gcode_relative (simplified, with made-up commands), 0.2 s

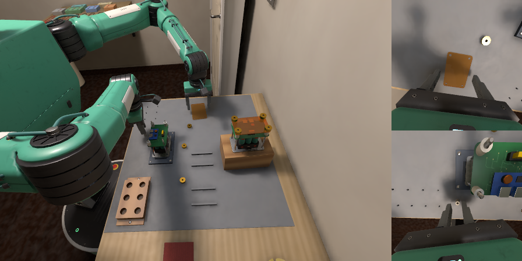R 340 142 44, 0 1 -100, 44 -90 -1, 25. L 530 325 36, -2 0 -100, -94 -34 2, 80. Base. Camera 707 -286 592, -21 63 -75, 97 24 -7

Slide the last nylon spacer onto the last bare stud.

T1 G91 G1 X0.5 Y-1.0 Z-12.3 A-0.5 B0.3 C0.0 S24.5
